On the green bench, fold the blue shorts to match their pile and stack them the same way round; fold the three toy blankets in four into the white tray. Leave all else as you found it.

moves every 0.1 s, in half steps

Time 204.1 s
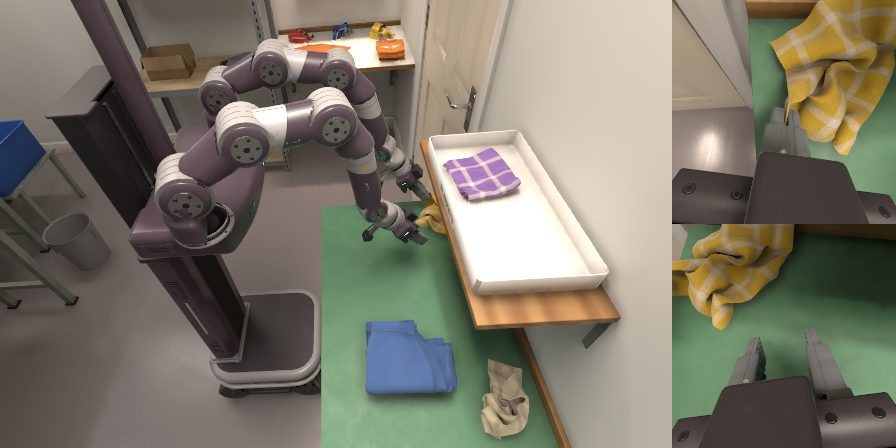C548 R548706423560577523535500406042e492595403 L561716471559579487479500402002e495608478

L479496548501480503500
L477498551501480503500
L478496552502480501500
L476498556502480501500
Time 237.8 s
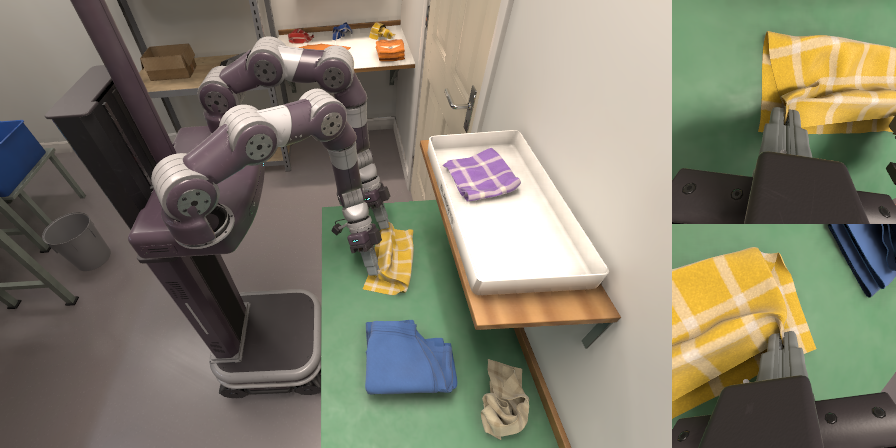C548 R513720401523580445456458421003e486606425 L525721445530584455465466413004e494604472

R480510507 L481512505512496500500
R476510505 L480512507514496499500
R479506499500500500520 L489506507514496499518
R483498490 L496498514513494498500
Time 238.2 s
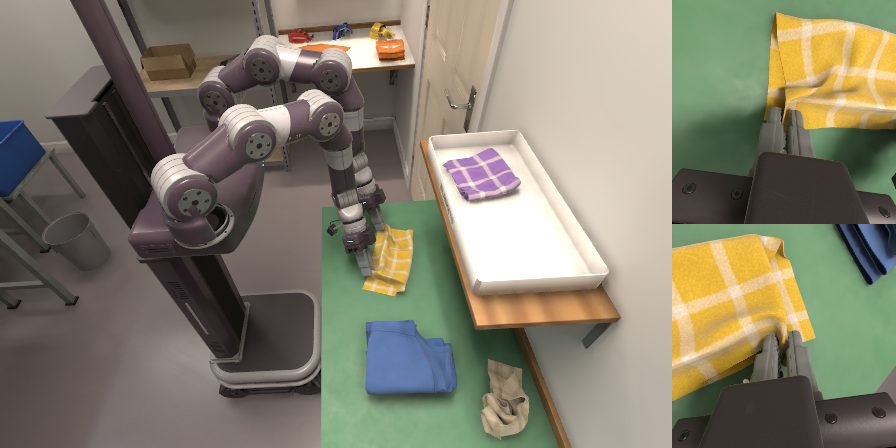C548 R509722402523580445456458421023e485608427 L522723447532588464467475409021e493604469

R487492483500500500523 L504494521513494498518
R490490482 L505494526511496497500
R492492486500500500508 L505496526508496498504
R493492489 L505496524508496498500
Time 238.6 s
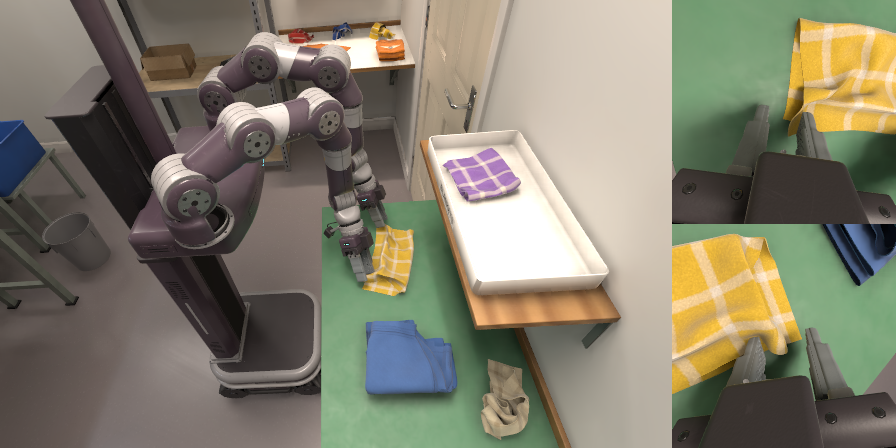C548 R508721399523580445457458421042e485606425 L523722452534589471470482406030e492602470

R494490494501498498500 L504496516
R495488497504496498500 L501492510504498498500
R494488499505496499500 L500490504503500499500
R496482500505494499500 L499486502
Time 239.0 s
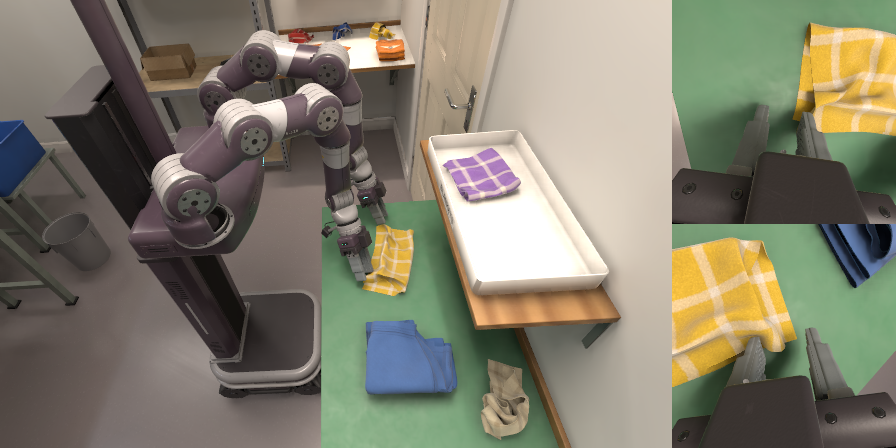C548 R507718398525581448458460418042e485603424 L524721454535590474471484406030e492601470

R493480500504494498500 L499484502500500500503
R496476502505494496500 L499480502
R495472501507494497500 L497478501
R495468501507494497500 L500474500
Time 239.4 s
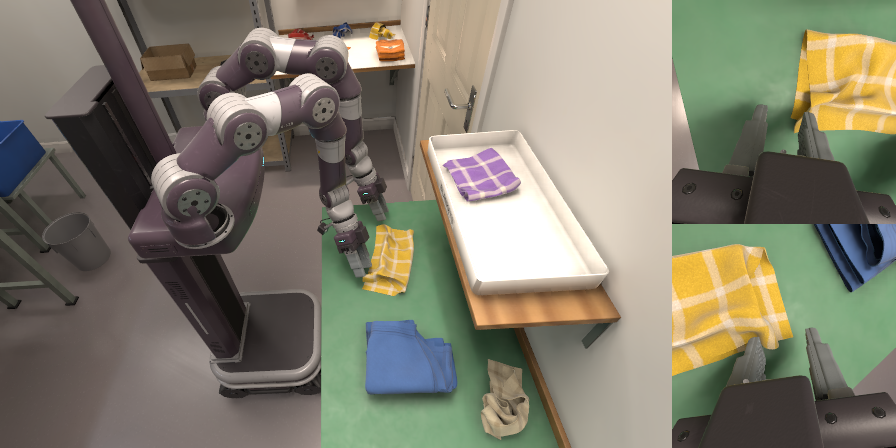C548 R506713399529583452461465415042e483597423 L524717455535590474471484406033e491597471

R495470501505494499500 L497476501
R497480501 L498482499
hold
hold
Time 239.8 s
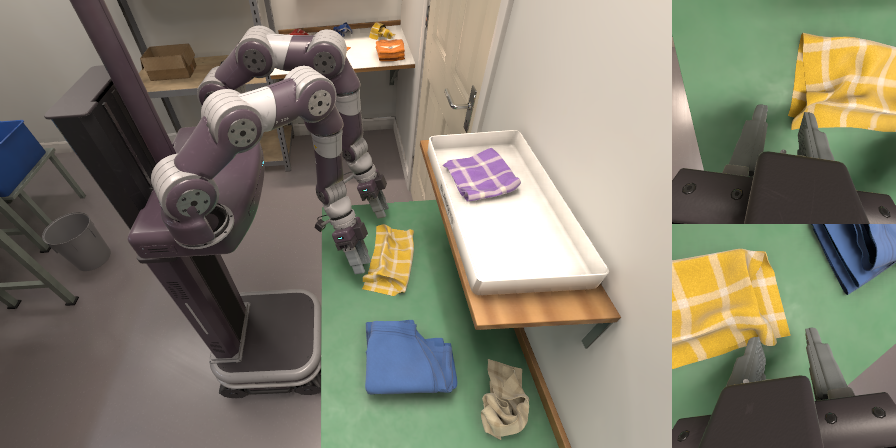C548 R506710399531583454463466413042e482593422 L524714455535590474471484406033e490594471

hold
R520504517510498499503 L496480514504494493503
R541508533522494499507 L494462529505488487505
R552510542526492499500 L494454538507484483500
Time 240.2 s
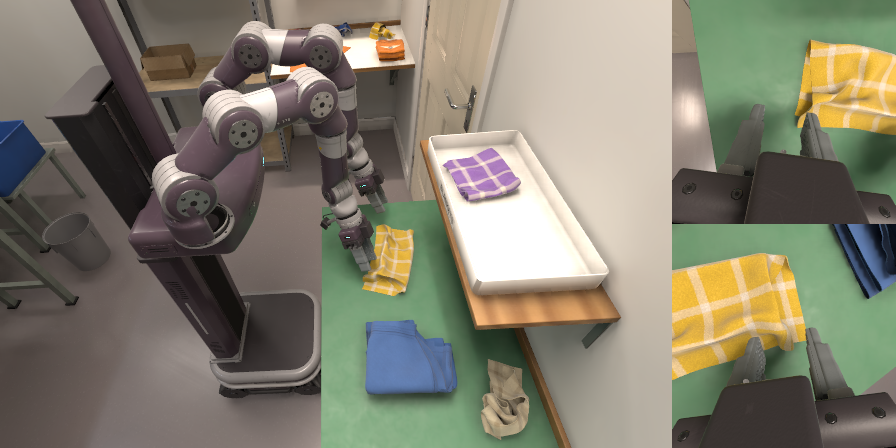C548 R511711403532587463465475410042e483592420 L524710458542588478475488404038e488591472

R553510543525492501510 L495454539509484485500
R553510543525492501500 L495454539509484485500
R553510543528494500514 L494454538507484483504
R553508543528494500500 L493454540507484483500
